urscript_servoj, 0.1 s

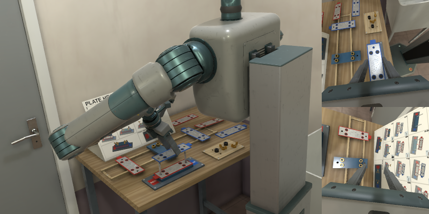R joints 52 43 -70 116 -132 71 -6, 600 -141 160, 38 27 -88, 91 -30 30, 68. L joints 54 33 -90 128 -123 65 -8, 363 -8 116, -8 -45 -89, -98 19 -1, 55. Torso joints 896. Base. Camera -593 990 864, 66 -66 -37, -73 -68 -9
servoj([0.9074, 0.7520, -1.2163, 2.0299, -2.3074, 1.2457, -0.1124]) # right
rq_move(120) # right
servoj([0.9438, 0.5806, -1.5714, 2.2318, -2.1449, 1.1425, -0.1346]) # left
rq_move(146) # left
set_torso([0.896])
set_base([0.000, 0.000, 0.0000])

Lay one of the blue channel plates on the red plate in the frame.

servoj([0.9074, 0.7519, -1.2163, 2.0289, -2.3072, 1.2452, -0.1131]) # right
servoj([0.9407, 0.5781, -1.5752, 2.2189, -2.1354, 1.1352, -0.1484]) # left
rq_move(171) # left
set_base([0.000, 0.000, 0.0001])
